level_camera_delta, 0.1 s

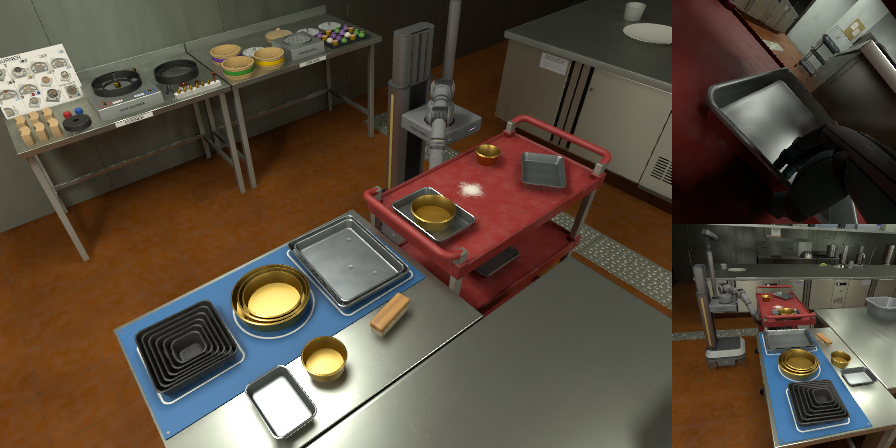R 455 1439 1562, 6 99 -9, 58 -11 -80, 25, tips 13 20 104, 18 58 106, 4 57 105. Base. Camera 1990, -3 66 75, 100 5 0

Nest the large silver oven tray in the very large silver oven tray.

R500500500500500500490t500512500i500493500m500492500 B500500500
